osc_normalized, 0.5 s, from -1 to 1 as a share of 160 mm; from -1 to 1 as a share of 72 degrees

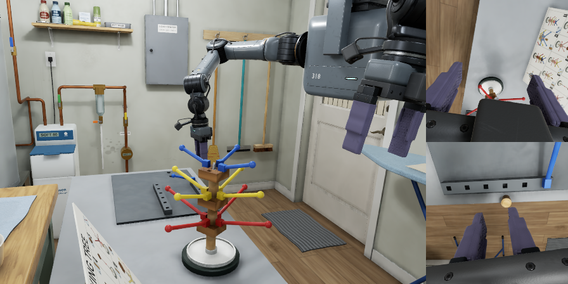R 347 -387 178, -6 6 -100, -12 -99 -5, 32. L 521 413 434, 12 -9 -99, 98 -15 13, 94. Base. Camera 996 672 550, -54 -81 -24, -84 54 4

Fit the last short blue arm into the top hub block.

[-0.203, -0.545, -0.358, -0.035, 0.020, -0.089, 0.31, 0.000, 0.000, 0.000, 0.000, 0.000, 0.000, -1.00, 0.000, 0.000, 0.000]
